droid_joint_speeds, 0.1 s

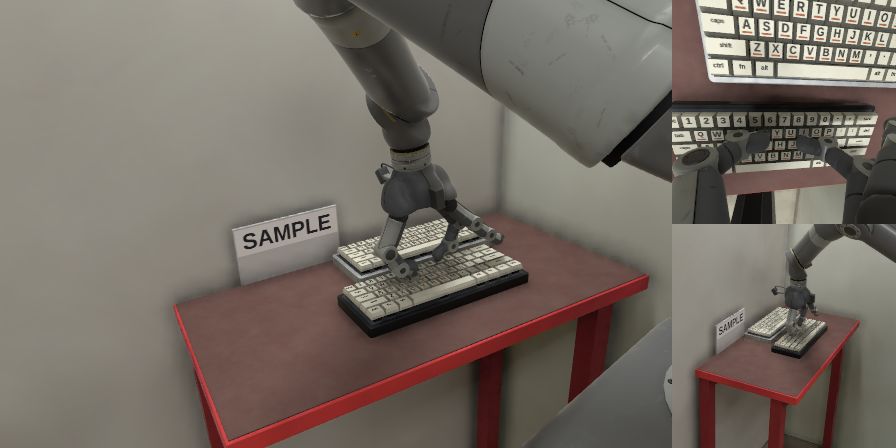R joints -18 56 -56 101 33 59 30, 571 -243 49, -3 -13 -99, -21 -97 13, 31, tips 0 -30 161, 30 124 157, 0 25 160, -30 122 159. Torso joints 741. Camera 44 319 443, 75 -55 -38, -61 -79 -8

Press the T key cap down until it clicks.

[-0.22, -0.35, -0.25, 0.18, -0.32, 0.19, 0.02, 0.79, 0.000, 0.027, -0.030, 0.000, 0.000, 0.000, 0.000, 0.000, 0.000, 0.000, 0.000, 0.000, 0.002]
